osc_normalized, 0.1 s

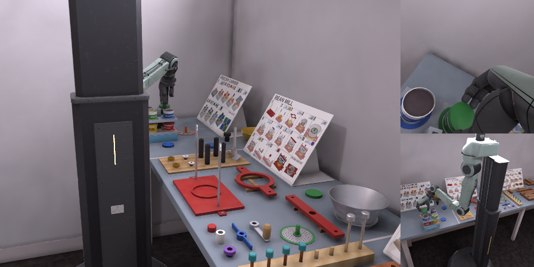R 418 -331 168, 0 0 -100, 97 -23 0, 52, tips 20 19 149, 31 90 150, 8 90 150, -14 50 72. Base. Camera -1475 146 600, 90 -32 -29, -33 -94 2

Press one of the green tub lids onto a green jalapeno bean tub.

[0.000, 0.000, -0.005, 0.000, 0.000, 0.000, 0.36, 0.000, 0.000, 0.000, 0.000, 0.000, 0.000, 0.000, 0.000, 0.000, 0.000, 0.000, 0.000, 0.000, 0.000, 0.000]
